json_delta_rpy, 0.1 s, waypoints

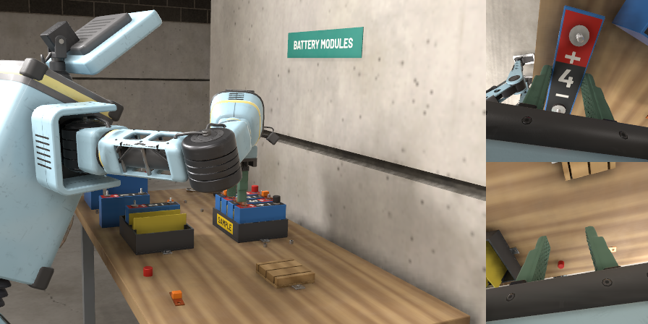R 367 -388 196, -1 0 -100, -30 -95 0, 48. L 411 409 98, 0 0 -100, 95 -30 0, 40. Base. Camera -476 -1334 495, 66 73 -17, 74 -67 3

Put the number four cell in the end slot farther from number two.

{"right": {"position": {"x": -0.3, "y": 0.7, "z": 0.0}, "rotation": {"roll": 0.5, "pitch": -0.2, "yaw": 0.1}}, "left": {"position": {"x": -1.3, "y": -13.0, "z": 20.0}, "grip": 0.27}, "base": {"forward": 0.1, "left": -0.1, "turn_left": 0.0}}
